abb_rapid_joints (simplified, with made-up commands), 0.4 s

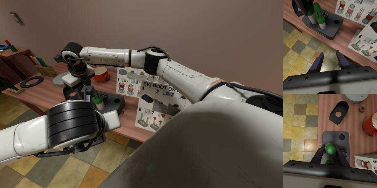R joints 85 19 -80 70 -107 79 29, 633 -73 162, 31 13 -94, 38 -93 -1, 45. L joints 83 6 -83 120 -119 99 89, 359 -63 172, 39 -15 -91, -35 -94 0, 54. Torso joints 355. Base. Head -42 45. Camera 130 -55 547, 52 -47 -71, -67 -74 0
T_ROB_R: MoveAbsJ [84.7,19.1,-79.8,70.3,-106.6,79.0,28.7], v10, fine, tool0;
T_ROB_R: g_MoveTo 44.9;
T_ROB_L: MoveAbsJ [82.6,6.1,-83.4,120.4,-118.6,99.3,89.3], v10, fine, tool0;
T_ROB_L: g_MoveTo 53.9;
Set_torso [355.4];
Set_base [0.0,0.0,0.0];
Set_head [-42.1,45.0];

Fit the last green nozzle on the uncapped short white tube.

T_ROB_R: MoveAbsJ [83.9,19.1,-80.2,70.3,-107.0,78.2,28.7], v30, fine, tool0;
T_ROB_R: g_MoveTo 30.3;
T_ROB_L: MoveAbsJ [82.6,6.1,-83.3,120.4,-118.6,99.3,89.3], v10, fine, tool0;
Set_head [-42.0,45.0];
